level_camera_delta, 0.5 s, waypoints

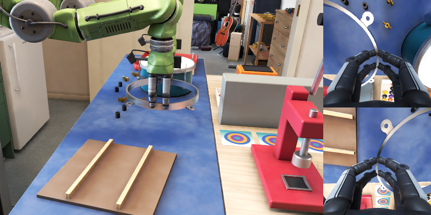R 9 350 834, 1 100 0, 7 0 100, 0, tips 18 -6 145, 18 7 146, -18 7 146, -18 -6 146. L 25 350 1048, 1 100 0, 8 0 100, 0, tips 18 6 145, 18 -7 146, -18 -7 146, -18 7 146. Base. Camera 459, 2 40 92, 100 -4 0

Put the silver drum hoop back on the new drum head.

R500425499500500501500t500529479i500456464m500456464r500543465 L500425500500500501500t500470479i500545463m500545463r500457465 B500500500
